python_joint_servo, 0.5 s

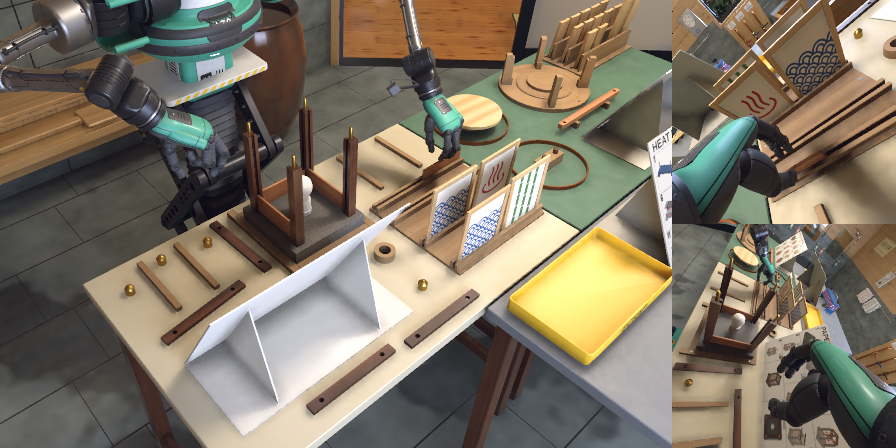R joints 79 79 -67 107 113 -72 -39, 433 -278 323, -1 0 -100, 41 91 -1, 38, tips 15 21 124, 24 73 125, 6 73 125, -10 40 66, -21 39 59. L joints 77 77 -103 108 43 -37 56, 471 348 88, -1 0 -100, -100 0 1, 24, tips 15 -28 125, 24 -66 126, 6 -66 125, -10 -40 66, -21 -39 59. Torso joints 326. Base. Camera 1241 -667 980, -55 49 -67, 66 75 1
right.servo_j([1.381, 1.382, -1.164, 1.876, 1.980, -1.250, -0.685])
right.gripper.move(0.038)
right.move_thumb(0.015, 0.021, 0.124)
right.move_index(0.024, 0.073, 0.125)
right.move_middle(0.006, 0.073, 0.125)
right.move_ring(-0.010, 0.040, 0.066)
right.move_little(-0.021, 0.039, 0.059)
left.servo_j([1.339, 1.350, -1.806, 1.879, 0.750, -0.648, 0.986])
left.gripper.move(0.024)
left.move_thumb(0.015, -0.028, 0.125)
left.move_index(0.024, -0.066, 0.126)
left.move_middle(0.006, -0.066, 0.125)
left.move_ring(-0.010, -0.040, 0.066)
left.move_little(-0.021, -0.039, 0.059)
torso.move(0.326)
base.move(0.000, 0.000, 0.000)

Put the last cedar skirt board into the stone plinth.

right.servo_j([1.385, 1.383, -1.161, 1.876, 1.982, -1.254, -0.683])
right.move_thumb(0.015, 0.020, 0.124)
right.move_middle(0.005, 0.074, 0.125)
left.servo_j([1.333, 1.286, -1.892, 1.799, 0.669, -0.567, 1.070])
left.move_thumb(0.015, -0.027, 0.124)
torso.move(0.324)
